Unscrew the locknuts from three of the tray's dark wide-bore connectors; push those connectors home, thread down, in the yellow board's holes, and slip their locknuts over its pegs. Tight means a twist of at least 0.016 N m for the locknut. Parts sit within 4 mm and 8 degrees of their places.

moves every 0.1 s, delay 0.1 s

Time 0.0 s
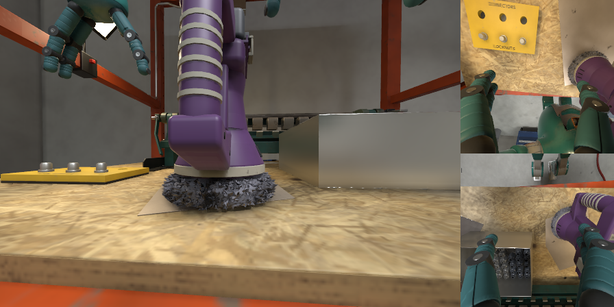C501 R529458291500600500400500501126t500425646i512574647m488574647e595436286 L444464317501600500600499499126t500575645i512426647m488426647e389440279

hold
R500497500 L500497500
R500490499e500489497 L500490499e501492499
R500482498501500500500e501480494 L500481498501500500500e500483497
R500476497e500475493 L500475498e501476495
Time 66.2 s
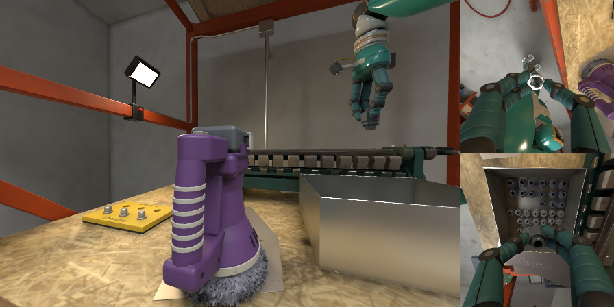C501 R581477342500600500525500597019t500480645i512515646m488519646e593446273 L429488268510599497561496579018t500518645i512481647m488484646e366450226

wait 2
B500501500
B501503501
B501506501
L499500501 B502509501
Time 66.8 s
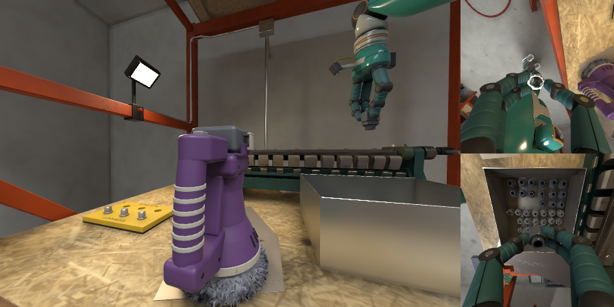C501 R581477342500600500525500597019t500480645i512515646m488519646e592446273 L430488268510599497561496579018t500518645i512481647m488484646e366450226

B502512501
B502514502
B503516503
B503518503
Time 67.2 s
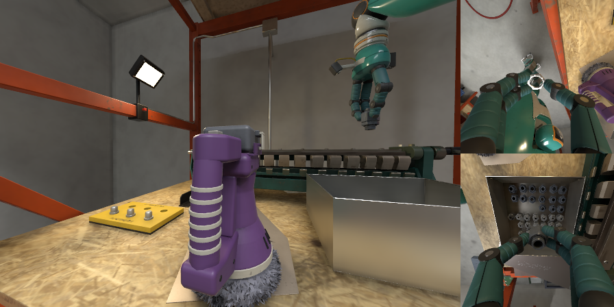C501 R581477342500600500525500597019t500480645i512515646m488519646e593446273 L429488268510599497561496579018t500518645i512481647m488484646e366450226

B504520503
B504522503
B504524504
B505526504
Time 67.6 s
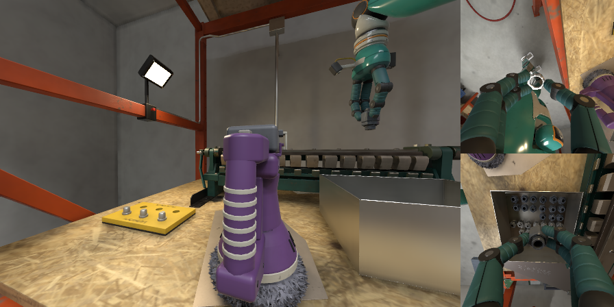C501 R581477342500600500525500597019t500480645i512515646m488519646e591446273 L430488268510599497561496579018t500518645i512481647m488484646e365450226

B505528504
B505530505
B506532505
B506533505
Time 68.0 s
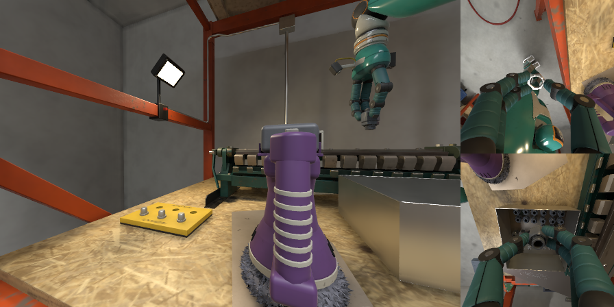C501 R581477342500600500525500597019t500480645i512515646m488519646e593446273 L429488268510599497561496579018t500518645i512481647m488484646e366450226

B506534505
B507536506
B507537506
B507537506
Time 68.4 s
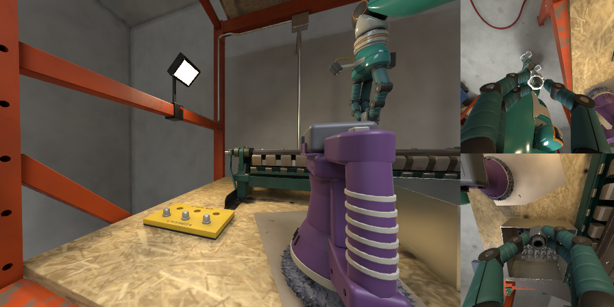C501 R581477342500600500525500597019t500480645i512515646m488519646e593446273 L430488268510599497561496579018t500518645i512481647m488484646e366450226

B507537505
B507538505
B507539506
B507540506
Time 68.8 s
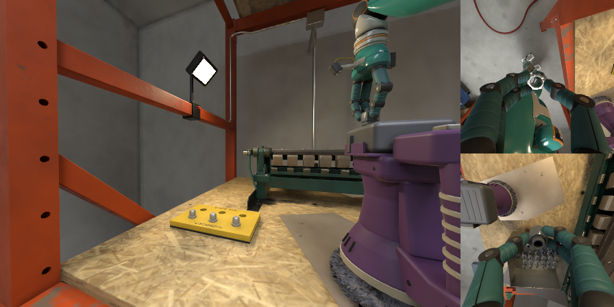C501 R581477342500600500525500597019t500480645i512515646m488519646e593446273 L430488268510599497561496579018t500518645i512481647m488484646e366450226

B507540506
B507539506
B507539506
B507539506
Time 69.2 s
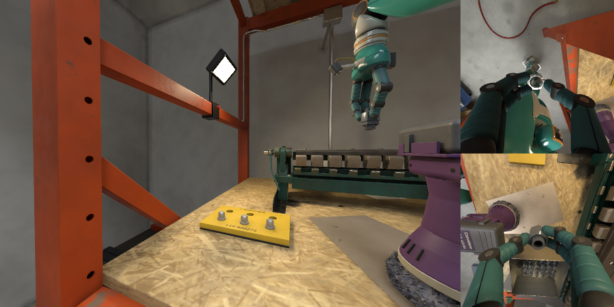C501 R581477342500600500525500597019t500480645i512515646m488519646e593446273 L429488268510599497561496579018t500518645i512481647m488484646e367450226

B507539506
B506538506
B506537506
B506535505
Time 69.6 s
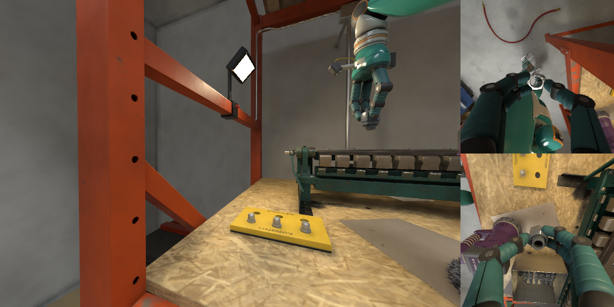C501 R581477342500600500525500597019t500480645i512515646m488519646e593446273 L429488268510599497561496579018t500518645i512481647m488484646e367450226

B506534505
B506533505
B506532505
B506531505
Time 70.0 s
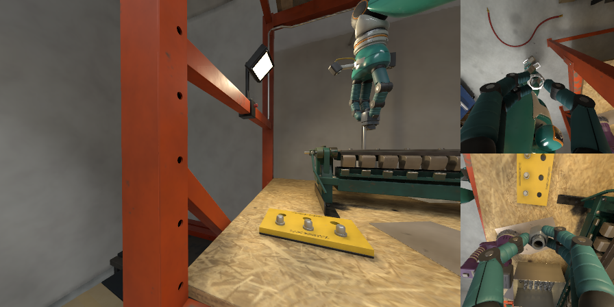C501 R581477342500600500525500597019t500480645i512515646m488519646e593446273 L429488268510599497561496579018t500518645i512481647m488484646e366450226

B505528505
B505527504
B505525503
B504523503
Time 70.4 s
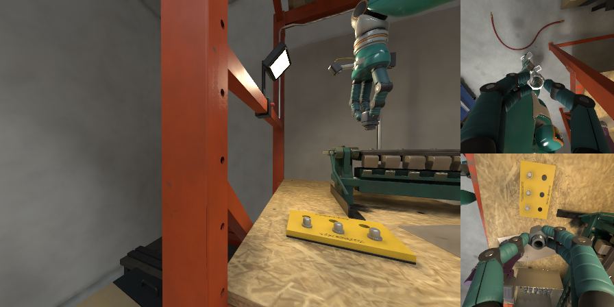C501 R581477342500600500525500597019t500480645i512515646m488519646e593446273 L430488268510599497561496579018t500518645i512481647m488484646e367450226

B504521504
B503519503
B503517502
B503514502
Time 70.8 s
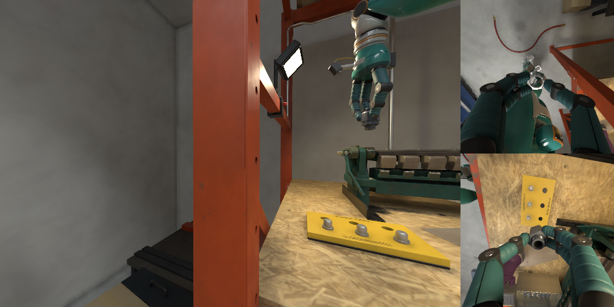C501 R581477342500600500525500597019t500480645i512515646m488519646e593446273 L429488268510599497561496579018t500518645i512481647m488484646e367450226

B502512502
B502509502
B501507501
B501504501
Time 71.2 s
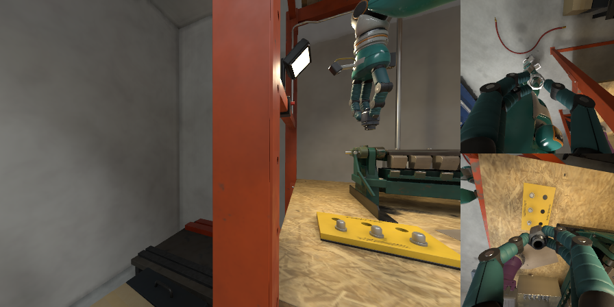C501 R581477342500600500525500597019t500480645i512515646m488519646e593446273 L429488268510599497561496579018t500518645i512481647m488484646e367450226

hold
hold
hold
hold
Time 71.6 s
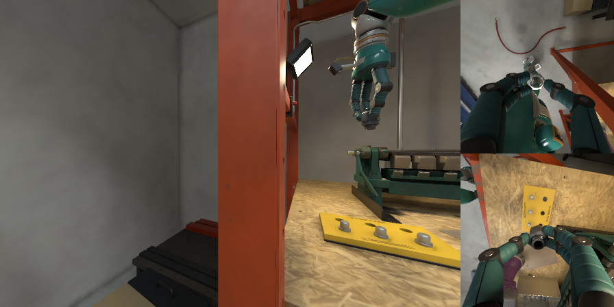C501 R581477342500600500525500597019t500480645i512515646m488519646e593446273 L430488268510599497561496579018t500518645i512481647m488484646e366450226

hold
hold
hold
R499507502500499500500
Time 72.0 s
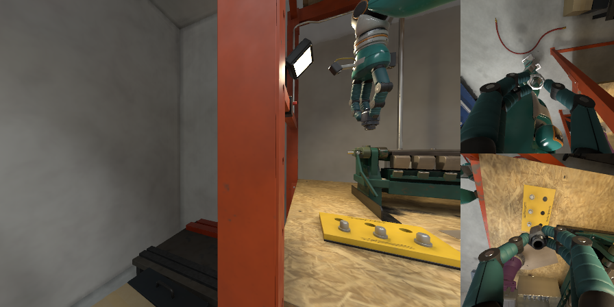C501 R581477342500600500525500597019t500480645i512515646m488519646e593446273 L429488268510599497561496579018t500518645i512481647m488484646e366450226

R496515504
R493526508500498500500
R491536511501496500500
R488547513501495500500
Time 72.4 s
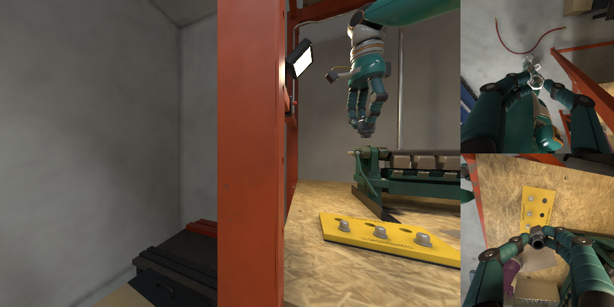C501 R580484344500600500523500597019t500480645i512515646m488519646e593449274 L430488268510599497561496579018t500518645i512481647m488484646e366450226

R487552515501495500500
R487553515500495500500e494523510
R487552514500495500500e491522510
R490546512501495499500
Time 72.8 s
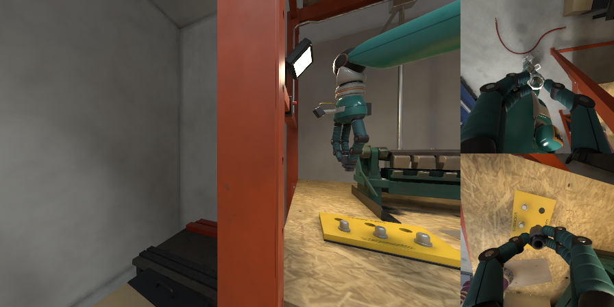C501 R574506350500600501516499599019t500480645i512515646m488519646e592459278 L430488268510599497561496579018t500518645i512481647m488484646e366450226

R493538509501496499500
R495528505
R498519502
R499510501
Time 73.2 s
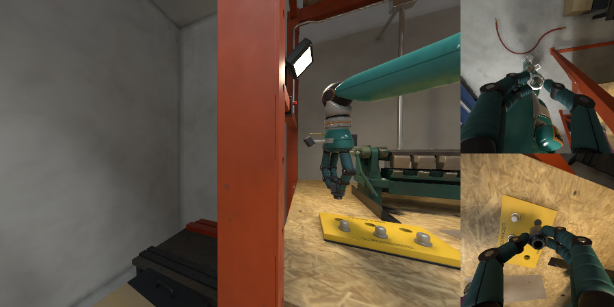C501 R571523354501600501510499599019t500480645i512515646m488519646e589468281 L429488268510599497561496579018t500518645i512481647m488484646e366450226

R500505500
hold
hold
hold
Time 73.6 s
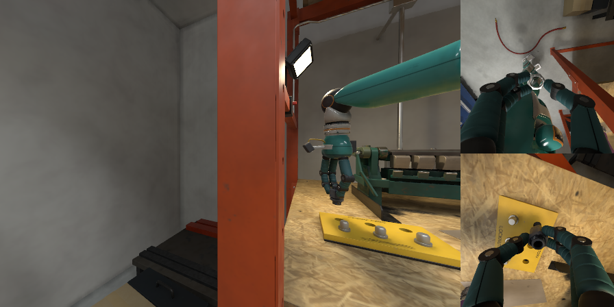C501 R570526355501600502510498599019t500480645i512515646m488519646e589469281 L429488268510599497561496579018t500518645i512481647m488484646e366450226

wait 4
R501503500
R502506500
R503510500
R504512500
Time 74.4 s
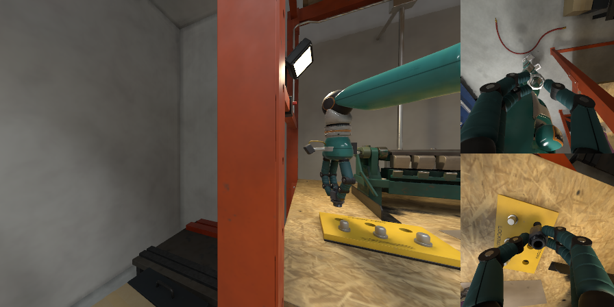C501 R571528355501600502510498599019t500480645i512515646m488519646e590470281 L430488268510599497561496579018t500518645i512481647m488484646e366450226

R503512499500499500500
R502509499
R501506500
R500504500
